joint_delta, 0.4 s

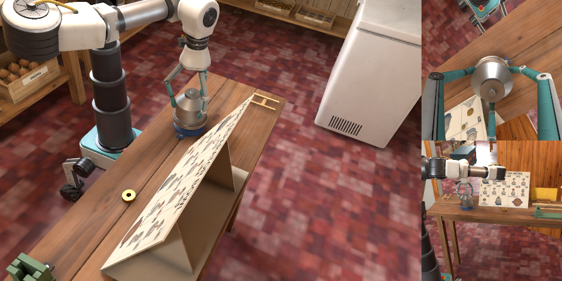R joints 64 56 -80 126 71 -89 45, 462 -212 85, 0 0 -100, 91 41 0, 86, tips 0 -49 199, 43 26 199, -43 25 199. Torso joints 467. Base. Camera 750 -942 715, -20 69 -70, 92 38 11

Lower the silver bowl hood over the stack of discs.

R496499498499494503500485t500520498i474484495m526485495 B500500500
